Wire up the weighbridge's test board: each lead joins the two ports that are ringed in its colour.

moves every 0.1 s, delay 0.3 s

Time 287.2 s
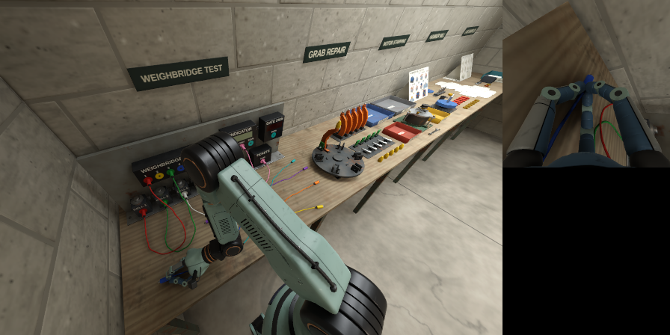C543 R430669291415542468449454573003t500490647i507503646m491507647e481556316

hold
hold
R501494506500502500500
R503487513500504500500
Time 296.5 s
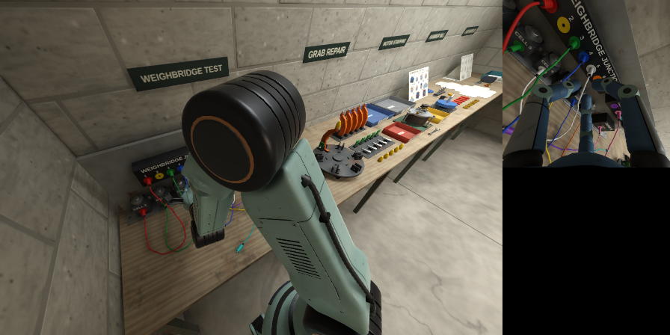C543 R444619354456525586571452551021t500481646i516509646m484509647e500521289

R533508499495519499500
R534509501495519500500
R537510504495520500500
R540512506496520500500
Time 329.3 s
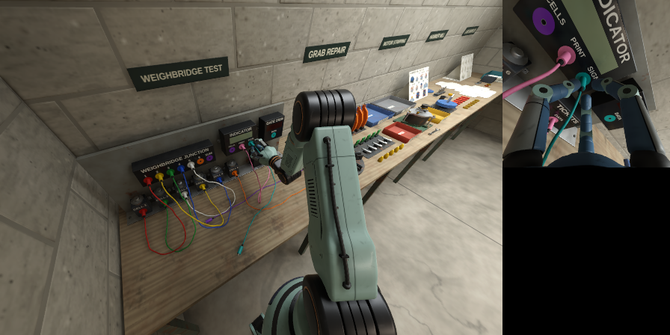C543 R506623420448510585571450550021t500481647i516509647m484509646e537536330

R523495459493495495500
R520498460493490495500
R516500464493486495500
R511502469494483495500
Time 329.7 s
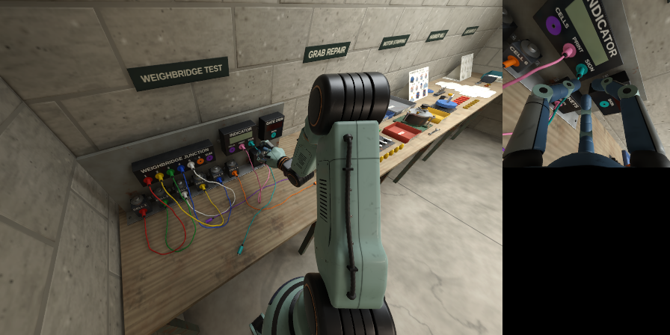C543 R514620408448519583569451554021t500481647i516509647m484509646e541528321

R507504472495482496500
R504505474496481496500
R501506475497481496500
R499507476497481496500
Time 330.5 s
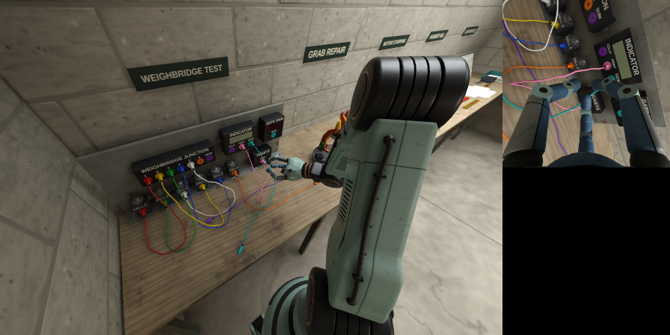C543 R520623378420538546527453584021t500481647i516509647m484509646e553522313

R485511482499482497500
R483512482499481498500
R482511483500481498500
R482512484500481498500
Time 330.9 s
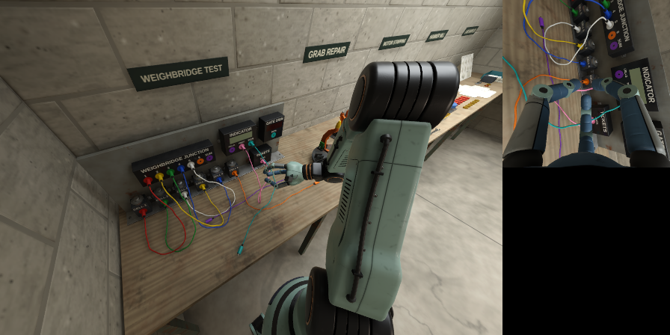C543 R515627369412542522501454589021t500481647i516509647m484509646e553525316

R482512484500482498500
R482512483500482498500
R482512483500481498500
R484513483500482497500
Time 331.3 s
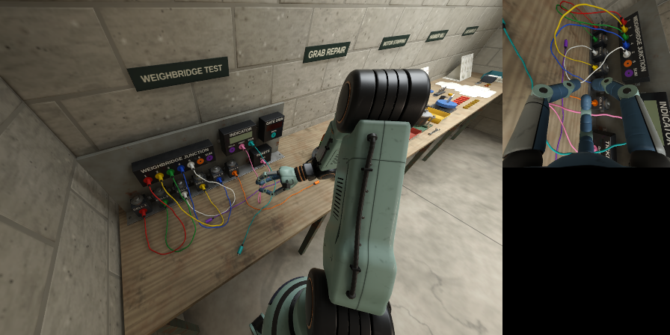C543 R508632361411545497475455586021t500481647i516509647m484509646e550529322

R485515483501482497500
R485516482501482498500
R486516482501482498500
R488517482501482498500
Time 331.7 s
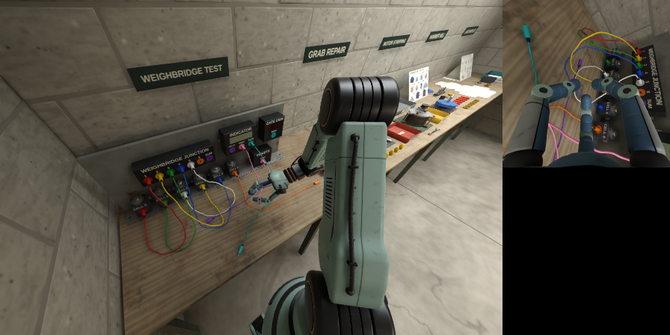C543 R501638352416548473451456575021t500481647i516509647m484509646e544533327

R489519482501481498500
R490520481501481497500
R491520482502482497500
R492522480502482498500
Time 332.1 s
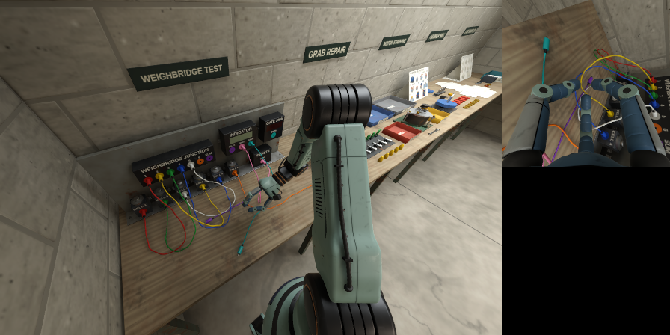C543 R496645344428551453431456558021t500481647i516509647m484509646e537538332

R495524480502482498500
R498524481502483498500
R500523482502485498500
R503522484502487499500
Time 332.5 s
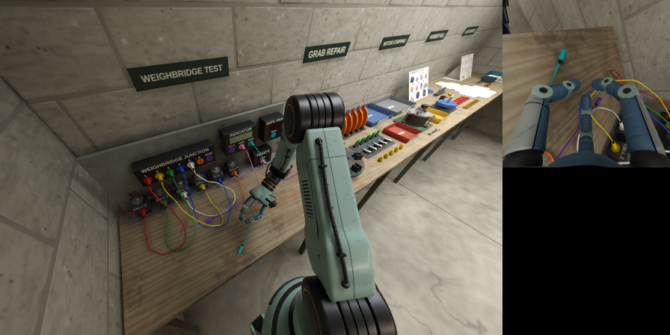C543 R493654335445554436417458536021t500481647i516509647m484509646e529544336

R504518487501490499500
R504514491501493499500
R502508495501496499500
hold
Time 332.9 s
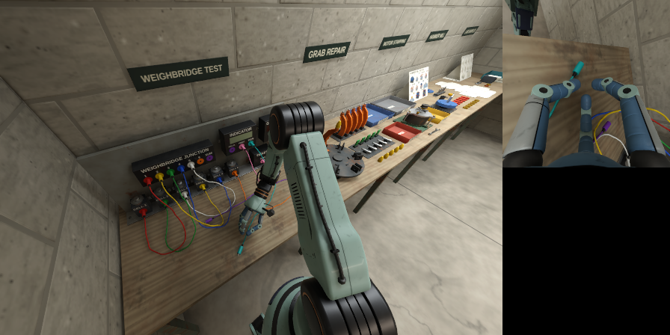C543 R494664327461556427411458516021t500481647i516509647m484509646e524550338

hold
hold
R498502496
R495504491
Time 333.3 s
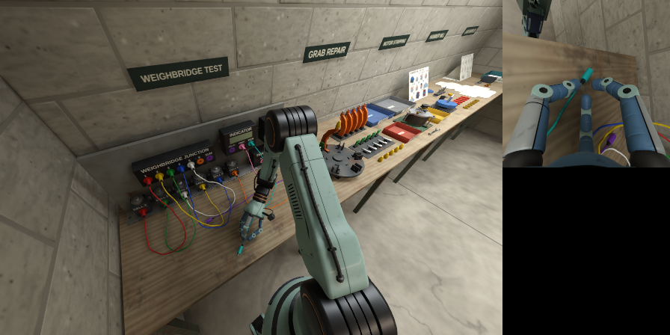C543 R495667325465557426409459511021t500481647i516509647m484509646e523551339

R493506488500501500500
R493508488
R495510491
R496511493
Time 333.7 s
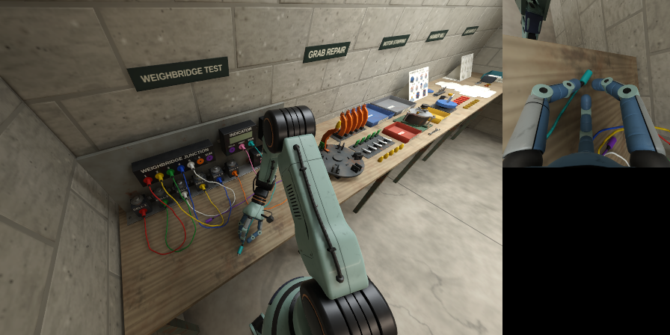C543 R493668323465558426409459511021t500481647i516509647m484509646e521551339

R498510496
R499508498
hold
Rt500496502
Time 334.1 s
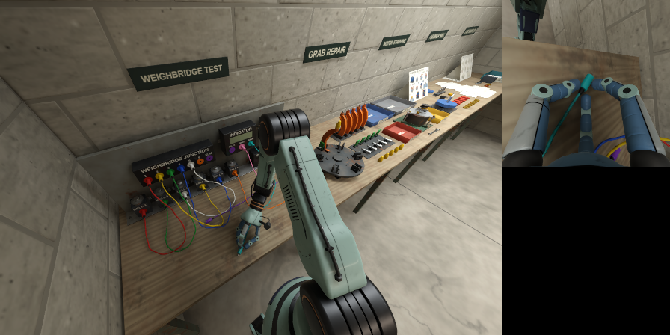C543 R491673319464557426409459512019t500483646i516509647m485510646e519553340

Rt500494503
Rm497497501
Rt500499503i496498500m501496501
Rt500500502
Rt500501502i496498500m502496501
R499504500t500502502i495497500m502496501
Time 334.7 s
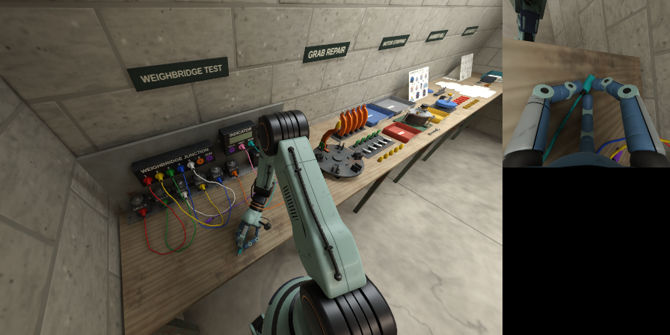C543 R491673319464557426409460512017t500485645i516509647m486511646e519554340

Rm502496501
Rt500496502i495497500m498498500
Rt500499500i497498498m502495498
Rt500501499i495497497m504494497
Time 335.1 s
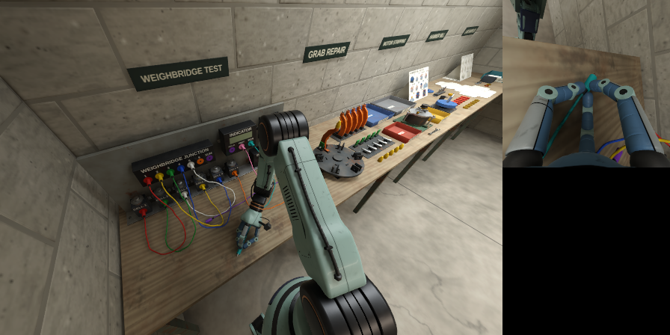C543 R491673319464557426409459512008t500490645i512507647m490509647e519554340

R499503500500501501500t500501500
R499503500496501502500m503495498
R500502501492500504500
R500502501490500505500
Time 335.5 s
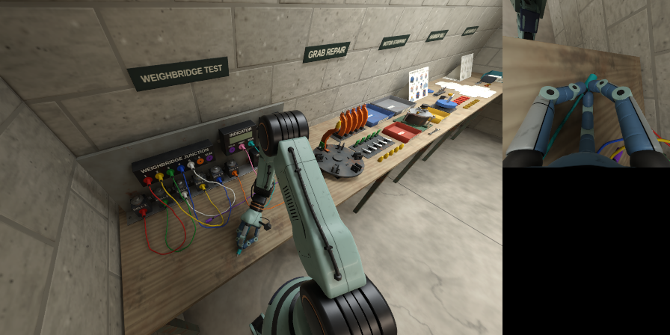C543 R491673319464557426409459512006t500491645i511506647m491509647e519554340

R500501501491500505500
R500498500494500503500
R500495500t500502499m503495498
R500490500
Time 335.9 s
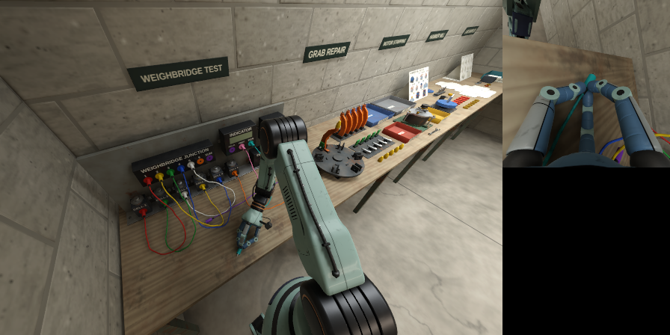C543 R491673319461546420412456518005t500490646i509505646m492508646e520562344

R500486500
R500480500
R500478500
R501485499
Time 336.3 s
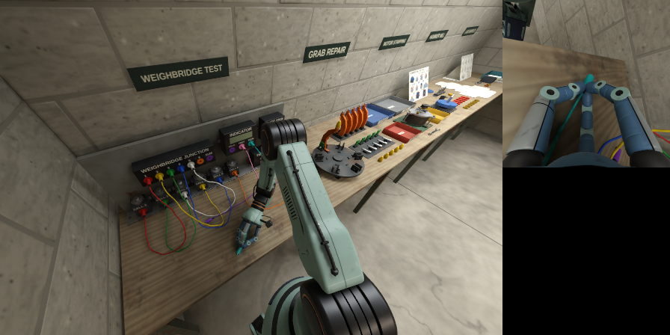C543 R491671319460543419413455519004t500490646i507504645m491507646e521561344

hold
hold
hold
R504497504500503501500
